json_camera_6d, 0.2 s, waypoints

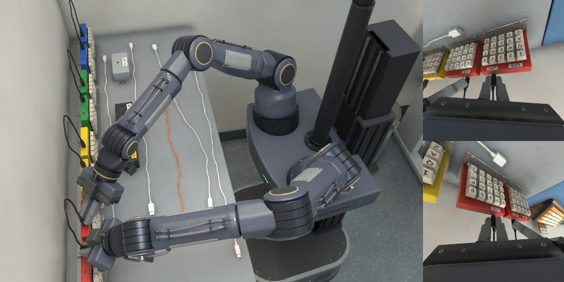R -321 196 1100, -44 88 20, 79 48 -37, 10. L -305 264 1049, -69 29 66, -26 76 -60, 10. Base. Camera 1123, 0 -61 -79
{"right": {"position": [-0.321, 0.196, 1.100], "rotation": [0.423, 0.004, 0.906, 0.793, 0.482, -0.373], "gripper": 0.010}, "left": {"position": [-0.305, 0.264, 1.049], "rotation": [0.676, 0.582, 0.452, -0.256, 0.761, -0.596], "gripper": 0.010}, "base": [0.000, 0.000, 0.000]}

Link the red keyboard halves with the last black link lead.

{"right": {"position": [-0.321, 0.209, 1.117], "rotation": [0.441, -0.034, 0.897, 0.793, 0.482, -0.372], "gripper": 0.000}, "left": {"position": [-0.305, 0.277, 1.065], "rotation": [0.702, 0.570, 0.428, -0.257, 0.762, -0.594], "gripper": 0.000}, "base": [0.000, 0.000, 0.000]}
